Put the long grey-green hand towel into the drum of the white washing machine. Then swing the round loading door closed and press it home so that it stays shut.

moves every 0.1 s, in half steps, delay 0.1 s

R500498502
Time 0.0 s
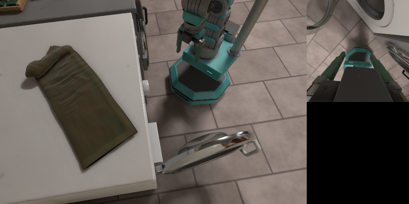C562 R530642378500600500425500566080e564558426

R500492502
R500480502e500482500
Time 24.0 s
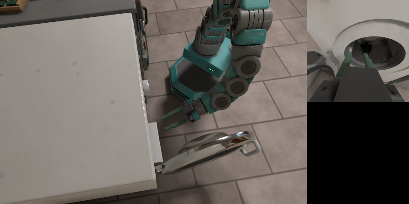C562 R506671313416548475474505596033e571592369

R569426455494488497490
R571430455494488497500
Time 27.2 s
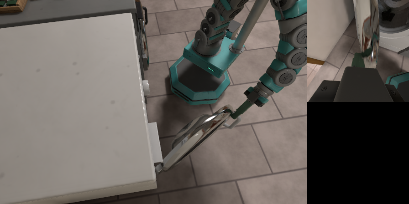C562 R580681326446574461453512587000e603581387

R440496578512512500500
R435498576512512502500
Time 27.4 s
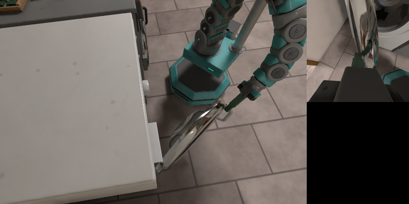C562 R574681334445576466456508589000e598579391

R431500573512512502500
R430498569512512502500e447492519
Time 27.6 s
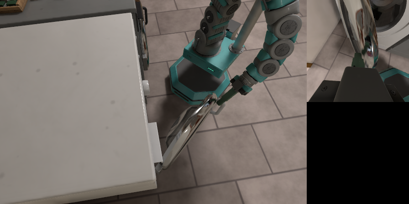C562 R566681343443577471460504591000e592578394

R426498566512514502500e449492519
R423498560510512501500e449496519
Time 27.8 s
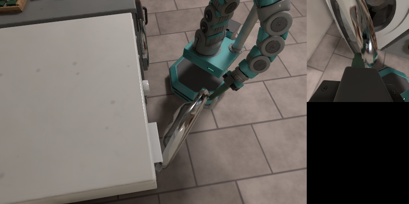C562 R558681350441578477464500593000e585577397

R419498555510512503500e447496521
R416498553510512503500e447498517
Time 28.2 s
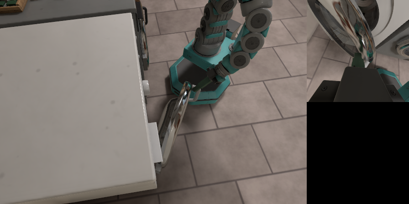C562 R540681361439578487472493596000e574576402

R412498538508510503500e454500512
R415498530506508503500e458502508
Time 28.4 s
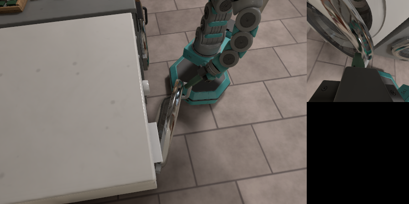C562 R530681366438578492475490596000e568576404

R418498525506508503500e463502505
R424498522504506503500
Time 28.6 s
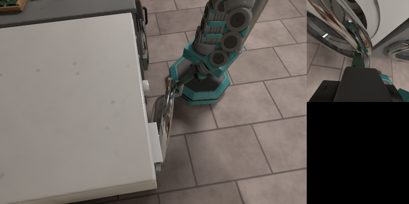C562 R521681369437577496478488597000e563576405

R431498517503506505500
R438498513
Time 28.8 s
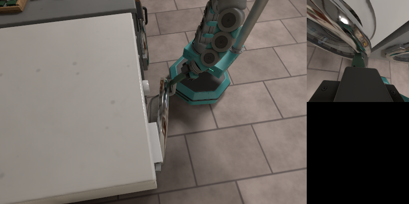C562 R513681371436577498480486597000e559576406

R444498508501502504500
R451496507501502504500
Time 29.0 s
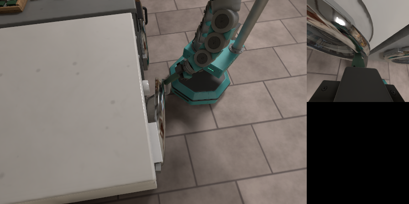C562 R505681372435576500482485597000e554577405

R457498504
R465498503500502502500
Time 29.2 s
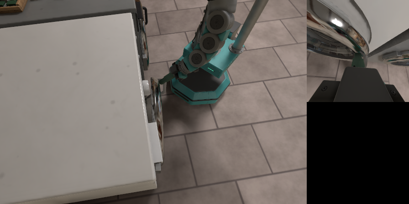C562 R501681372434575501483484597000e553577405

R471498504500502502500
R475498503e497502492
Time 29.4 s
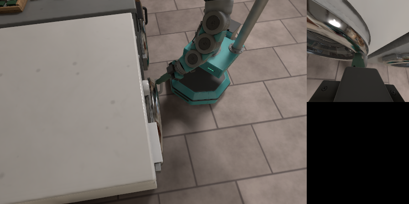C562 R497681372434575502484484597000e551578404

R475498503500502502500e497502492
R475498503
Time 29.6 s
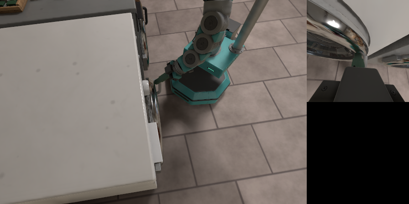C562 R495681372434575502485484597000e550578404

R469498502
R467498501501500504500
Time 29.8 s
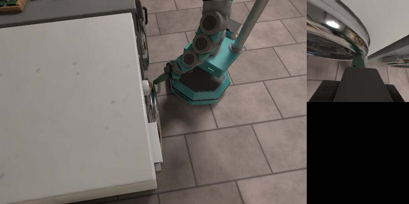C562 R494681372435576502485484598000e549578404

R463498503
R463498503
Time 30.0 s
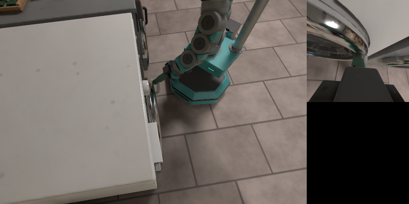C562 R493681372435576502485483597000e548578404

R467498503
hold
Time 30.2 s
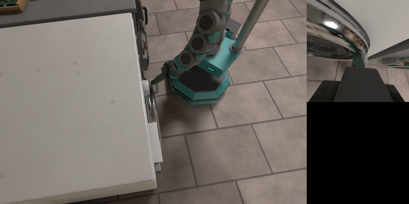C562 R492681372435576502484484597000e547578404

R475498503501502508500
hold
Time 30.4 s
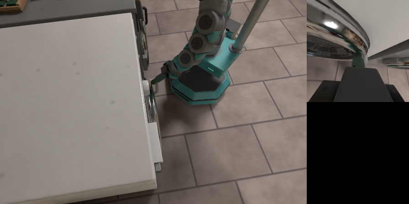C562 R492681372435576502484484597000e547578404

hold
R483498504
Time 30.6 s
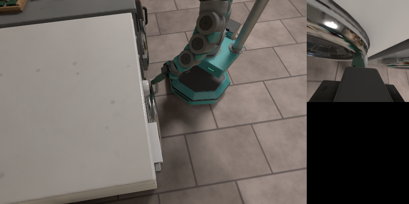C562 R492681372434575502485484597000e547578404

R491498505499500504540
R509500505500500502540
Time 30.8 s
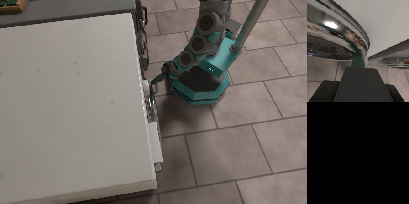C562 R492681372434575502485484597000e547578404

R531500508500500500540
R555500508500500498540
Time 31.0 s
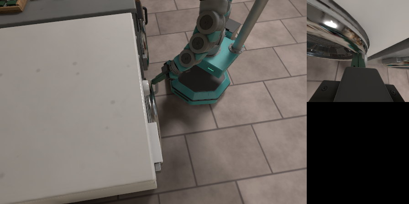C562 R493681373434575502485484598005e547578405

R568498508500500498540e534494505
R564498505500500498540e532494502
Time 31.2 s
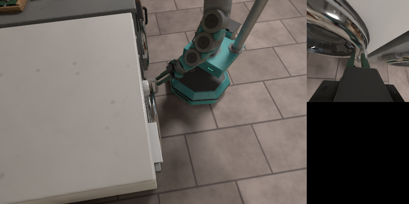C562 R500681374435576502484484597023e550577406

R552498505500500498540e524496503
R533500507500500498540
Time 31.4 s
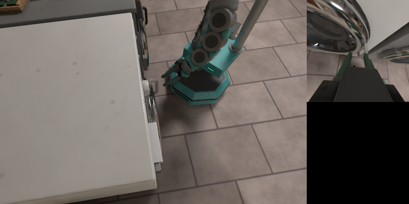C562 R507681374435576501484484597041e554576406

R518500504500502498535
R508500503
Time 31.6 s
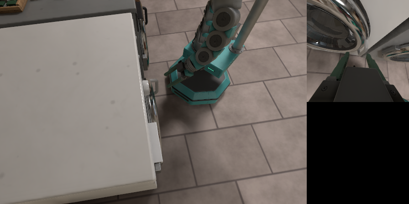C562 R510681375436577502484484597059e556576407

hold
hold
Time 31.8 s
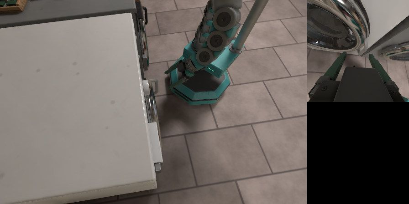C562 R511681375436577502484484597077e556576407

hold
hold
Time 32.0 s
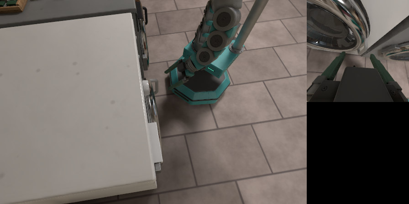C562 R511681375436577502484484597080e556576407

hold
hold
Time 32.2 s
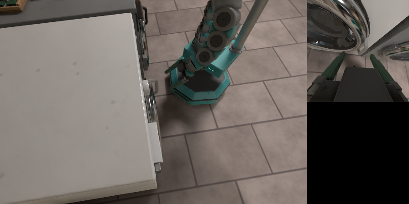C562 R511681375436577502484484597080e556576407

R500500500
hold
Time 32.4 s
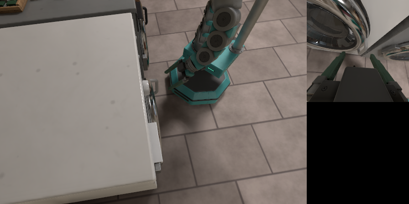C562 R511681375436577502484484597080e556576407

hold
hold
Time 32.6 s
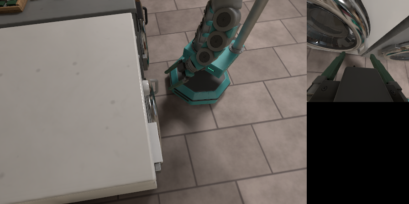C562 R511681375436577502484484597080e556576407

hold
hold
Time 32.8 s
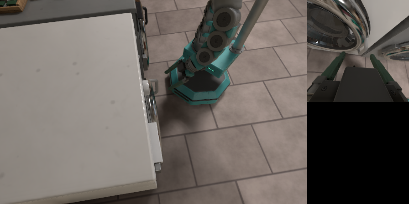C562 R511681375436577502484484597080e556576407

hold
hold
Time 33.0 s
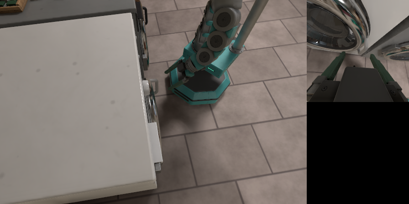C562 R511681375436577502484484597080e556576407

hold
hold
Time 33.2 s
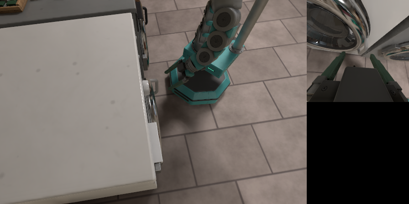C562 R511681375436577502484484597080e556576407

hold
hold
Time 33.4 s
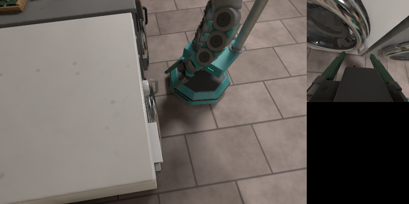C562 R511681375436577502484484597080e556576407

hold
hold
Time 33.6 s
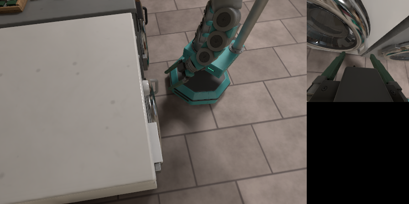C562 R511681375436577502484484597080e556576407

hold
hold
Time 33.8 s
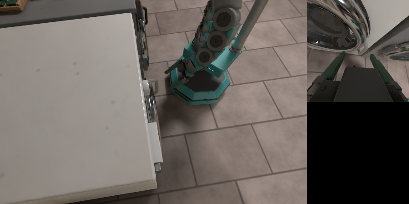C562 R511681375436577502484484597080e556576407

done
